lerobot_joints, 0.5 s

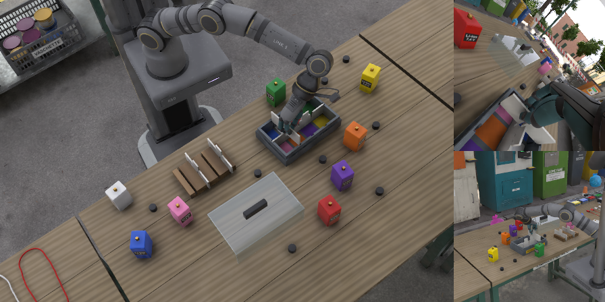R joints -39 52 -8 54 -30 91 116, 533 196 84, 1 -5 -100, 19 -98 5, 0, tips 13 33 104, 20 46 105, 6 46 105. Torso joints 521. Base. Camera 1204 -217 1285, -50 16 -85, 46 88 -10
{"j1.pos": -38.6, "j2.pos": 52.1, "j3.pos": -7.8, "j4.pos": 53.7, "j5.pos": -30.4, "j6.pos": 91.0, "j7.pos": 115.9, "grip.pos": 0, "thumb_x.pos": 12.8, "thumb_y.pos": 32.8, "thumb_z.pos": 104.1, "index_x.pos": 19.7, "index_y.pos": 45.6, "index_z.pos": 105.4, "middle_x.pos": 5.9, "middle_y.pos": 45.6, "middle_z.pos": 105.0, "t1.pos": 521.5, "forward.pos": 0.0, "left.pos": 0.0, "turn_left.pos": 0.0}

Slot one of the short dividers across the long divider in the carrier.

{"j1.pos": -37.4, "j2.pos": 56.6, "j3.pos": -7.2, "j4.pos": 47.1, "j5.pos": -29.4, "j6.pos": 95.0, "j7.pos": 112.4, "grip.pos": 0, "thumb_x.pos": 13.7, "thumb_y.pos": 40.4, "thumb_z.pos": 101.3, "index_x.pos": 19.2, "index_y.pos": 41.9, "index_z.pos": 103.9, "middle_x.pos": 5.4, "middle_y.pos": 42.8, "middle_z.pos": 103.8, "t1.pos": 521.5, "forward.pos": 0.0, "left.pos": 0.0, "turn_left.pos": 0.0}
